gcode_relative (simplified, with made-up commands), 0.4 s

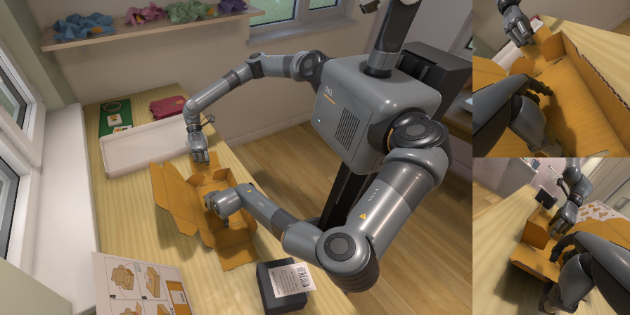R 506 -274 50, 2 23 -97, 4 97 23, 21, tips 17 20 108, 26 73 109, 6 44 75, -13 40 66. L 498 -35 14, 1 -2 -100, -22 98 -2, 72, tips 17 15 121, 29 -103 124, 6 -44 75, -13 -40 67. Base. Camera 565 489 783, -19 -70 -69, -96 28 -2

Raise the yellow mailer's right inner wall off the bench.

T1 G91 G1 X-3.0 Y48.7 Z53.3 A5.3 B-0.1 C-0.1 S21.3
T2 G91 G1 X0.0 Y0.0 Z0.0 A0.0 B0.0 C0.0 S56.5
T2 M100 (thumb) 0.2 -1.2 0.0
